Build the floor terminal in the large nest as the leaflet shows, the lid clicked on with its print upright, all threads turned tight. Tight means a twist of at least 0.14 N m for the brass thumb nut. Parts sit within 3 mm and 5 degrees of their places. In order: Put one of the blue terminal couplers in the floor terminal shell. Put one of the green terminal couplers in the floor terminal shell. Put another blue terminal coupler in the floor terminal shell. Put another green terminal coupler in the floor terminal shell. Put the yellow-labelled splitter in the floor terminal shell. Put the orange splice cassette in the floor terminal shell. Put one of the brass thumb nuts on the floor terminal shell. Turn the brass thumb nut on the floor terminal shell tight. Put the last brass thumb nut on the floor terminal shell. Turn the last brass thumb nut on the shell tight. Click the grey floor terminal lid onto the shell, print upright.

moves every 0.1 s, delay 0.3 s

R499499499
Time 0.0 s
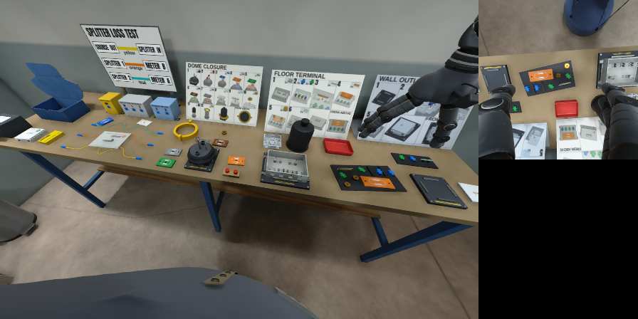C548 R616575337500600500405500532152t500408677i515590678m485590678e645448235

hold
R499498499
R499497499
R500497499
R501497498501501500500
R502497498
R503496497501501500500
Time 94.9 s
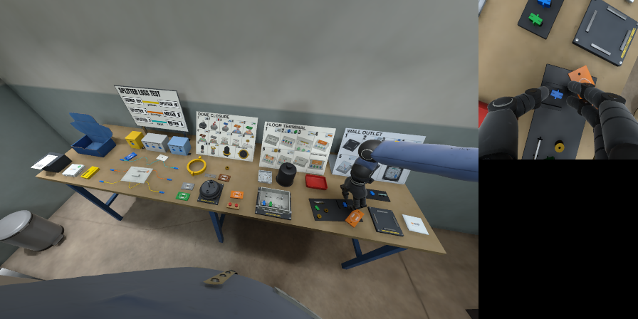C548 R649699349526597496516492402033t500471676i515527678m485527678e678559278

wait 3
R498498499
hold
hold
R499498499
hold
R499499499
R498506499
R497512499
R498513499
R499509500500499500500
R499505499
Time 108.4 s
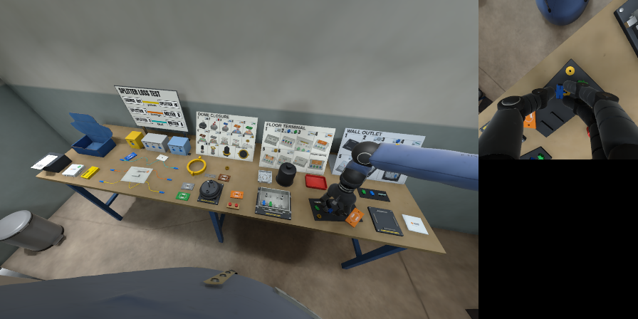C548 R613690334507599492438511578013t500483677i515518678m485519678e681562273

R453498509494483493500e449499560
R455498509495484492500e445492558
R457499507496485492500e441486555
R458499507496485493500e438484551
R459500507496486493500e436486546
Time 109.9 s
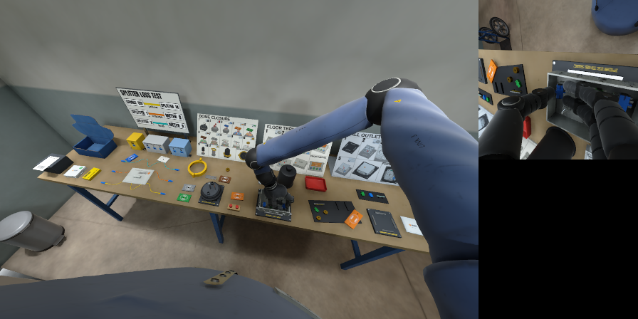C548 R559698345546588491414547518013t500483677i515518678m485519678e600553344

hold
hold
hold
hold
hold
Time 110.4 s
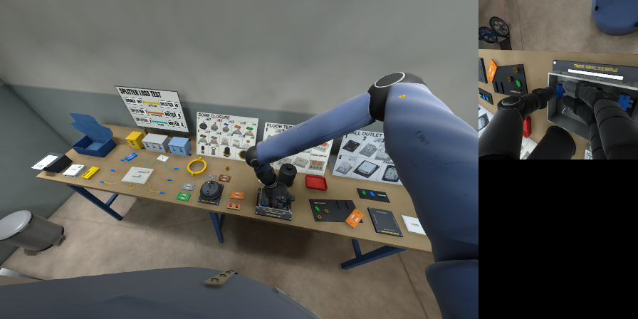C548 R558696344546588491414547518013t500483677i515518678m485519678e600551344

R499502499500500499500e494499502
R499506499500500498500e487499504
R498506499e487496504
R499504499e488494503
Re495495501
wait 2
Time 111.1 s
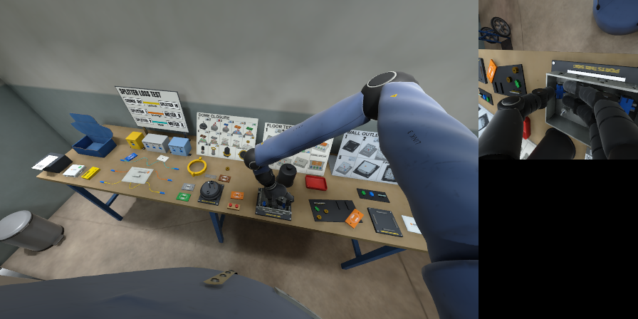C548 R558698344548587490414549518013t500483677i515518678m485519678e595550345

hold
Rt500502499i500498499
R498499499t500501500i500499500m500499500
Rt500499500i500501500m500501500
Rt500498500i500502500m500502500
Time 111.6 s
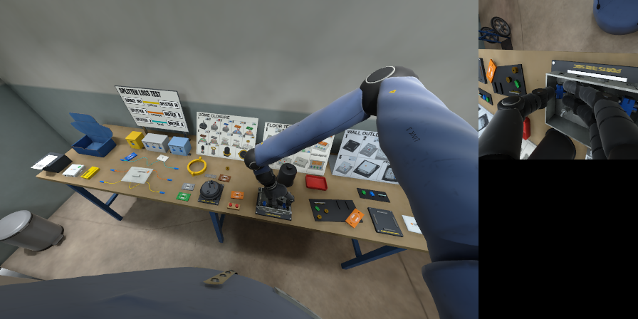C548 R559698344547588490414548518014t500483677i515518678m485519678e594548345

Rt500497500i500504500m500504500
Rt500497500
Rt500497500i500501500m500501500
hold
hold
hold
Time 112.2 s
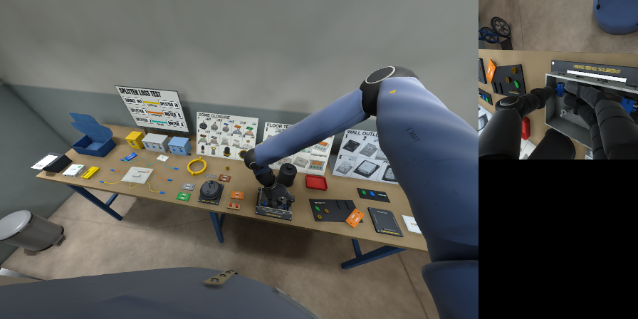C548 R559698344547588490414548518020t500479677i515522679m485522678e594548345

R499498499501500507500
R498497499503500514500
R500497498504500518500
R499497498503500519500
R499497499503500519500
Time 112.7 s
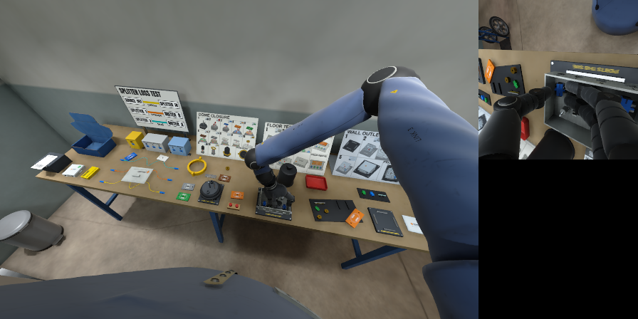C548 R558698344544589491413545518022t500477677i515522679m485522678e598548344

R498498499504500518500
R497500499503500514500
R497502500502500509500e535515478
R497504500501500505500
R498505500e515518491
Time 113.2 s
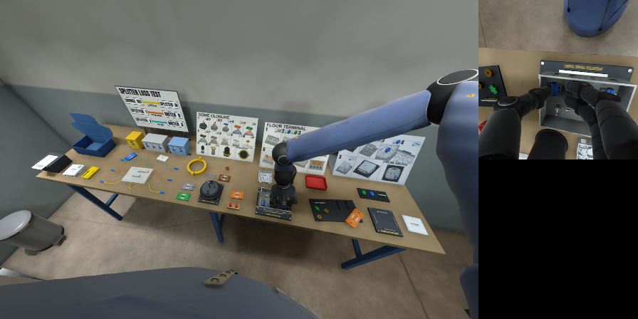C548 R557697344514599497403514520022t500477677i515522679m485522678e628546330

R498503500e510515494
Re506509496
hold
Rt500502499
R499498499t500501499i500501500m500501500
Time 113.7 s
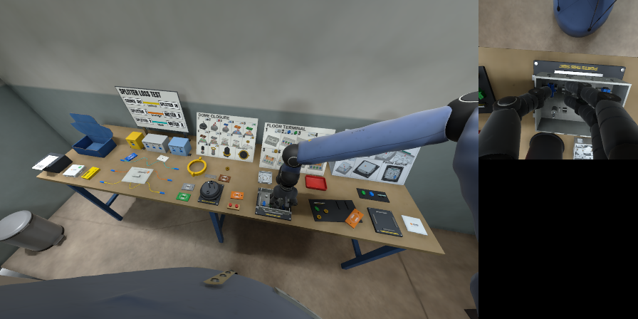C548 R556700345505600499402505520023t500476677i515522679m485522678e638554324

R501489499500499500500
R505481499500497500500
R518480499500492501500t500499500e519480485
R533484499500488501500
R544490499500485501500
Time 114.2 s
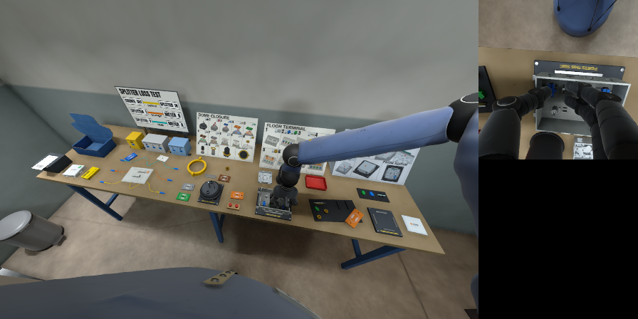C548 R556699344505600499402505519023t500477676i515522679m485522678e639553324

R549494499500483501500
R550497500500482501500e540500460
R550499500499483501500e539508458
R549502499499483501500e538517456
R548503499500483501500e535519456
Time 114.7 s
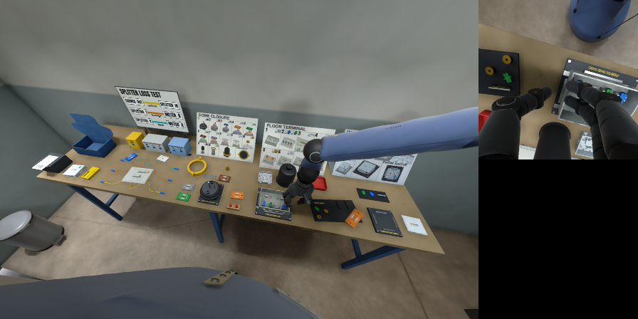C548 R575692345504600501400504496024t500476676i515523679m485523678e653545311

R542508499500485500500e526515465
R534513499500487500500
R522515500500490500500
R511514500500494500500
R504509499
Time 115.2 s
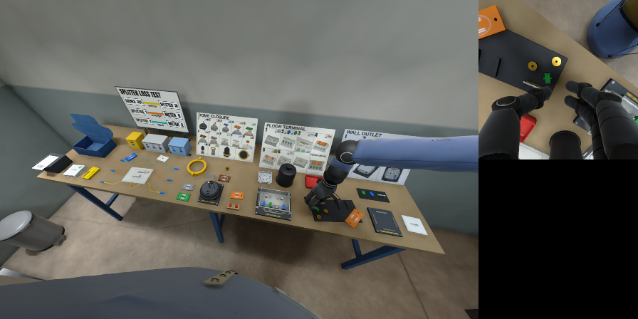C548 R601694344501600500406501466024t500476676i515523679m485523678e671551289

hold
hold
hold
hold
hold
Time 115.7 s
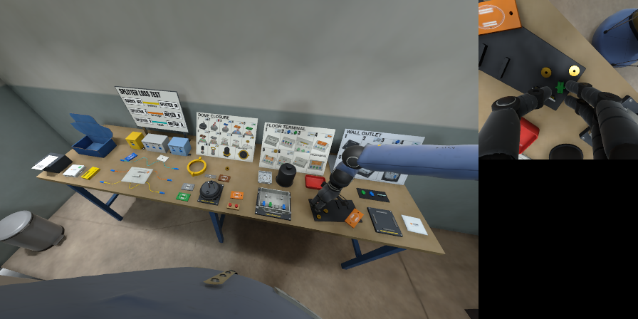C548 R608700344501600500410501456024t500476676i515523679m485523678e674554285

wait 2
R497506500e502511498
R495514501501500500500e501524497
R496515500e501522497
R498510500e500512499
R498506499e500508499
